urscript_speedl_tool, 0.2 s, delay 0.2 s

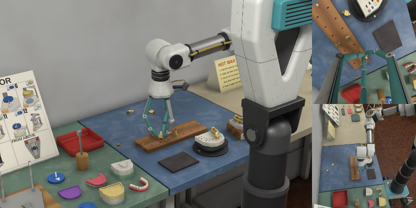R 12 807 1516, 1 100 1, -43 1 -90, 6, tips 0 -3 198, 12 5 199, -11 6 199. Base. Camera 869, 0 42 91, 100 1 0

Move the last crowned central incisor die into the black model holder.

speedl(in_tool([0.107, 0.010, -0.018, 0.02, 0.01, -1.50]), a=5)
rq_move(255)
set_thumb([0.000, 0.000, 0.000])
set_index([0.000, 0.000, 0.000])
set_middle([0.000, 0.000, 0.000])
set_base([0.000, 0.000, 0.00])
